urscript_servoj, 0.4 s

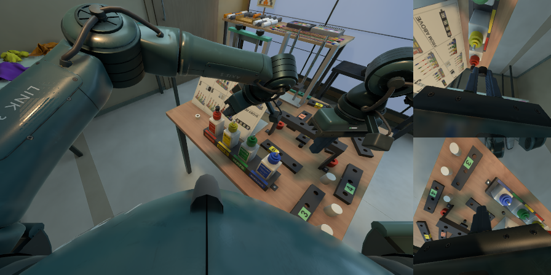R joints 107 77 -100 130 -83 92 -128, 335 -298 230, 1 1 -100, -1 100 1, 0. L joints 105 -13 -106 74 -100 95 -58, 488 -78 233, 45 34 -83, -61 80 0, 17. Torso joints 384. Base. Head 0 50. Camera 107 0 547, 64 0 -77, 0 -100 0
servoj([1.8693, 1.3444, -1.7444, 2.2696, -1.4464, 1.6044, -2.2338]) # right
rq_move(255) # right
servoj([1.8275, -0.2310, -1.8445, 1.2887, -1.7392, 1.6525, -1.0060]) # left
rq_move(215) # left
set_torso([0.384])
set_base([0.000, 0.000, 0.0000])
set_head([0.0008, 0.8728])

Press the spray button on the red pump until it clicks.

servoj([1.8690, 1.3408, -1.7450, 2.2674, -1.4455, 1.6057, -2.2307]) # right
servoj([1.7735, -0.3489, -1.8658, 1.0746, -1.7463, 1.6377, -1.0466]) # left
rq_move(255) # left
set_base([0.000, 0.000, -0.0001])
set_head([0.0009, 0.8717])
